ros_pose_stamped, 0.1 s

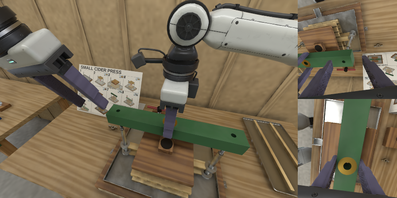R 390 -61 1014, 0 0 -100, 96 -28 0, 50. L 395 151 1100, 25 -34 -91, 35 90 -24, 75. Base. Head 0 38. Camera 157 0 1297, 79 0 -62, 0 -100 0
right_pose: {position: {x: 0.3900, y: -0.0605, z: 1.0140}, orientation: {x: -0.799, y: -0.601, z: -0.001, w: 0.001}}
right_gripper: {position: 0.0499}
left_pose: {position: {x: 0.3951, y: 0.1514, z: 1.1001}, orientation: {x: 0.159, y: 0.964, z: -0.150, w: 0.154}}
left_gripper: {position: 0.0748}
base: {forward: 0.0000, left: 0.0000, turn_left: 0.000}
head: {pan: 0.002, tilt: 0.663}

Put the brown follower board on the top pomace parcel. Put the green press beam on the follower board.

right_pose: {position: {x: 0.3900, y: -0.0605, z: 1.0097}, orientation: {x: -0.799, y: -0.601, z: -0.001, w: 0.001}}
right_gripper: {position: 0.0399}
left_pose: {position: {x: 0.3948, y: 0.1514, z: 1.1002}, orientation: {x: 0.159, y: 0.964, z: -0.150, w: 0.154}}
base: {forward: -0.0002, left: 0.0000, turn_left: 0.000}
